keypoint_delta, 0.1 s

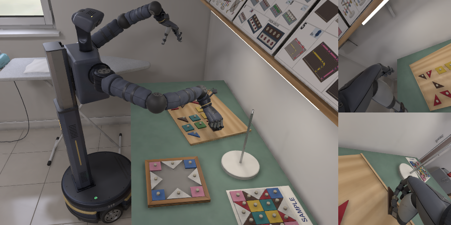R 269 869 1142, 3 100 -4, 67 -5 -74, 2, tips 18 34 106, 18 58 108, 7 44 65, -10 41 58, -21 41 53. L 29 523 1547, 0 100 0, -87 0 -49, 96, tips 15 12 123, 21 -106 124, 4 -106 125, -13 -107 122, -28 -104 102. Base. Camera 1740, 1 56 83, 100 -2 0

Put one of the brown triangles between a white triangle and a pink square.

R466500465503499498496500504t500504497i501494497m500500497r500501499l500501498 L500500499499500501499499501
